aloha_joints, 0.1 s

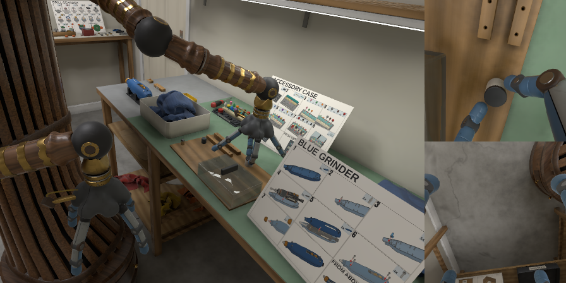R joints 86 37 -104 118 37 -104 -58, 503 -304 56, 0 0 -100, 0 100 0, 195, tips 0 -110 179, 109 0 179, 0 109 179, -109 0 179. L joints -33 73 108 69 -81 -72 -111, 757 244 46, -7 -3 -100, -32 95 0, 41, tips 0 31 179, 144 0 159, 0 -30 179, -144 0 159. Torso joints 456. Base. Camera 903 -734 663, -26 83 -50, 94 34 7
[-0.584, 1.280, 1.884, 1.205, -1.418, -1.252, -1.940, 0.21, 0.000, 0.031, 0.179, 0.144, 0.000, 0.159, 0.000, -0.030, 0.179, -0.144, 0.000, 0.159, 1.496, 0.644, -1.811, 2.061, 0.646, -1.822, -1.012, 1.00, 0.000, -0.110, 0.179, 0.109, 0.000, 0.179, 0.000, 0.109, 0.179, -0.109, 0.000, 0.179, 0.456, 0.000, 0.000, 0.000]

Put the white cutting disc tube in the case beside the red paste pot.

[-0.585, 1.281, 1.884, 1.208, -1.416, -1.251, -1.942, 0.18, 0.000, 0.027, 0.179, 0.146, 0.000, 0.157, 0.000, -0.025, 0.179, -0.146, 0.000, 0.157, 1.496, 0.644, -1.811, 2.061, 0.646, -1.822, -1.012, 1.00, 0.000, -0.110, 0.179, 0.109, 0.000, 0.179, 0.000, 0.109, 0.179, -0.109, 0.000, 0.179, 0.456, 0.000, 0.000, 0.000]
